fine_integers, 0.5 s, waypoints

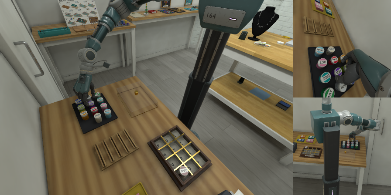R 468 -416 76, -1 1 -100, 92 39 0, 32, tips 15 14 125, 15 79 125, 6 44 74, -10 40 66, -22 39 59. Base. Camera 735 96 586, -61 -38 -69, -56 83 4
46843,-41617,7562,-17266,-26100,-98,3224,1485,1401,12450,1534,7874,12532,625,4377,7429,-952,3989,6644,-2154,3948,5922,0,0,0

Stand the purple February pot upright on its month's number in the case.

46717,-42964,6500,-17229,-26113,-84,3217,1491,1439,12451,1539,7822,12530,627,4383,7370,-954,3981,6645,-2129,3953,5904,0,-1,1
